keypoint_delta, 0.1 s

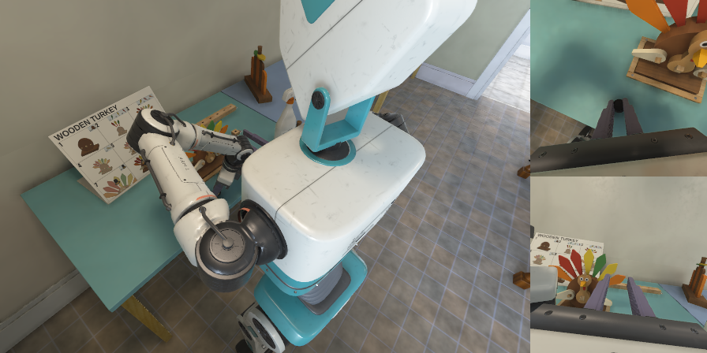R -41 662 775, -77 -1 64, 64 0 77, 40. L -127 793 610, -37 93 6, 16 0 99, 20. Base. Camera 820, 6 75 66, 100 -7 0

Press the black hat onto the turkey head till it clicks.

R500500500 L500488500497499481503499520 B500500500
